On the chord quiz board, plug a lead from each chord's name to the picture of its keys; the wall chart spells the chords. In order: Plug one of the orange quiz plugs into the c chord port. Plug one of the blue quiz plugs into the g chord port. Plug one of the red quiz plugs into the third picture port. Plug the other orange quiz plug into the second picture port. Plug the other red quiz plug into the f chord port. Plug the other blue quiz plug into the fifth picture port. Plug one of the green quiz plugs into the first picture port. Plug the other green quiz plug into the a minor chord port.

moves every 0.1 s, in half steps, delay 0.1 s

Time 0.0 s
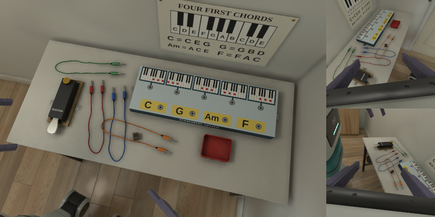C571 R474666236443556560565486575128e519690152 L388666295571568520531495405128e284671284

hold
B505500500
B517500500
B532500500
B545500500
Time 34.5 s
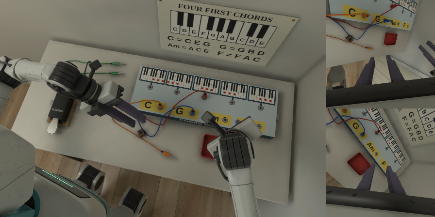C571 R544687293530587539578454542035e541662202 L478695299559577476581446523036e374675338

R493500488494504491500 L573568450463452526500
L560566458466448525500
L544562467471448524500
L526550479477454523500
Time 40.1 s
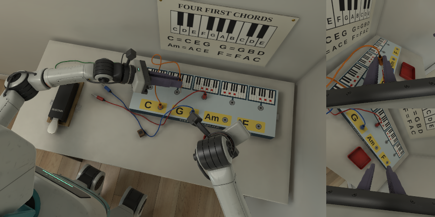C571 R543687292534587536577452542035e541661203 L507706344592540502516467407013e371692336

L493542517556522497500
L494562515535514505500
L497572512514504512500
L499546504
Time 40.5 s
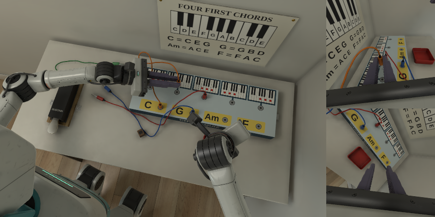C571 R543687292534587536577452542035e541661203 L506717347592540503503499400013e370695335

L499516502
hold
hold
hold
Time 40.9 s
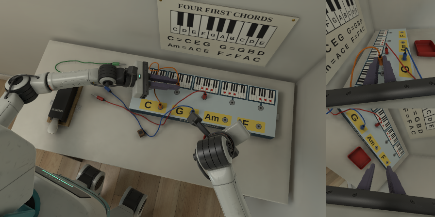C571 R543687292534587536577452542035e541661203 L506721348591542503504500400013e370695335

hold
L498514499502498501500e499498502
L495530497501498503500
L496534499
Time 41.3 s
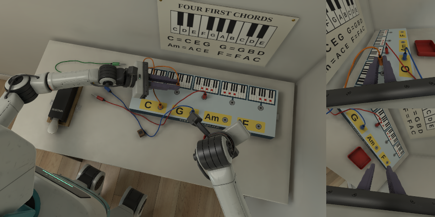C571 R543687292534587536577452542035e541662203 L506723347591542504504500400013e370695335

L497534501
L500534500
L501538498501500503500
L501542498500500507500
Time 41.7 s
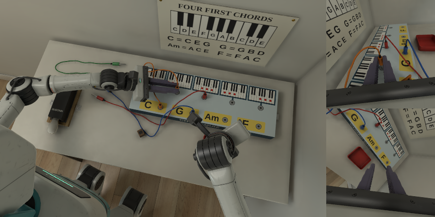C571 R543687292535586537577452542035e541661203 L505730348591542504505500400013e370698333

L501544498499500509500
L500556500
L498564499
L498562499
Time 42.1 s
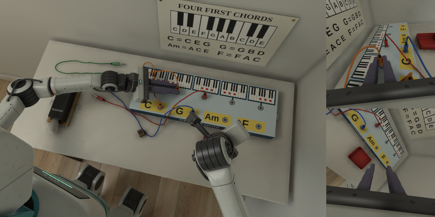C571 R543687292535586537577451542035e541661203 L505733348591542505505500400014e371700332

L499542497
L499528497499500509500
L499512497498500506500
L501502498499500504500
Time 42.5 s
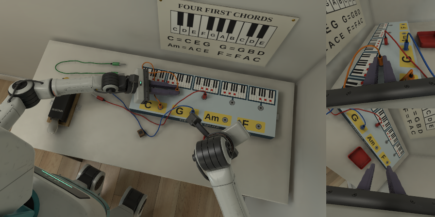C571 R543687292534586536577452542035e541662203 L505734348591542505505500400013e370701332

L501496498
L501500498499502502500
L501504498
hold
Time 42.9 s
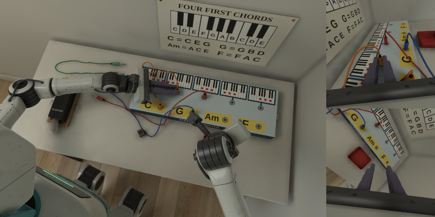C571 R543687292534587536577452542035e541661203 L505734348590542504505500400013e370700333

hold
L501506498500500500522
hold
hold
hold
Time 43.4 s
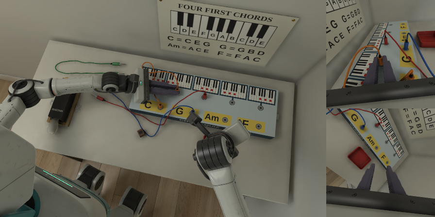C571 R543687292534586536577452542035e541661203 L505735347590543504504500400028e371701332

hold
hold
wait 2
R468504522509516516500 L460478499
R436508544517534528500e501490542 L419456498
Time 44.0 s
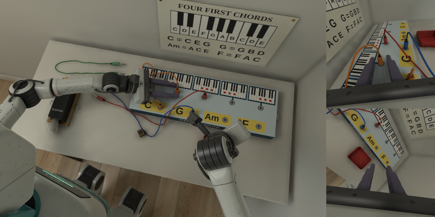C571 R543687292534587537578453540035e542661205 L504734347590542504504500400035e367700333

R423510559518542534500 L401442503
R423514564517542536500 L398434503501500503500
R419518566515542539500 L400426509500496510500e410446511
R411514567513542541500 L402422516503492517500e426432510
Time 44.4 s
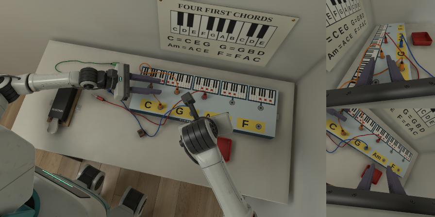C571 R526690306522589539596473507035e541660220 L483721348590544506506501400035e345692336

R403514567511540541500 L402422523505486525500
R400516562508538542500 L402426527506482533500
R395518554506538541500 L401428535507480536500
R393520551503536541500e478508560 L399432542507480539500
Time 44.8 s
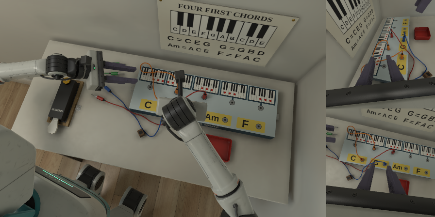C571 R504693320505591541597505476035e537661236 L461704354578560518517508402035e334676337

R391522547501536542500e477508555 L395442547507480539500
R391526542498536542500 L393448551509478540500
R390528537492536543500 L390458556508474544500e498436496
R391530532490538544500 L390466556509474547500
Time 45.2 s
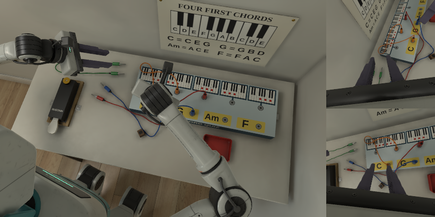C571 R479699330488591541580533450035e530664249 L438691364553578533529520406035e332662336

R390534529486540541500 L399478552508478542500
R392536528484542542500 L415488544507482532500
R397536527481544543500 L449494526505490518500
R404534524478546543500 L484498509
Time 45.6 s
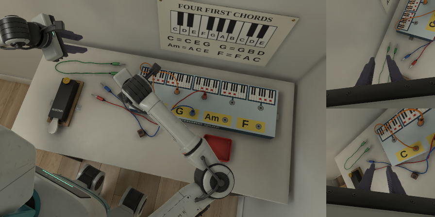C571 R454706337471588536547547425035e522671261 L418687375525586544535534413035e332656335

R415534522476546539500 L499500502
R425534521474548535500
R436534519470548533500
R446534519469548532500
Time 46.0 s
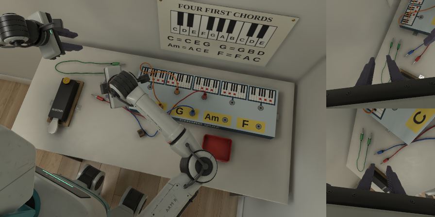C571 R434715342456584531497534406035e513678268 L417687375524587544535535413035e332656335

R455536516468550529500
R460542512468548526500
R467560509472540520500
R474570509478528511500
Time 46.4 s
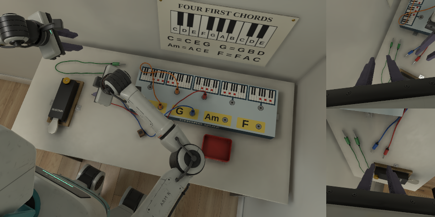C571 R426723345451582528463509408035e507685271 L417687375524587544535535413035e332656335

R487546505487516505500
R494516501
hold
hold
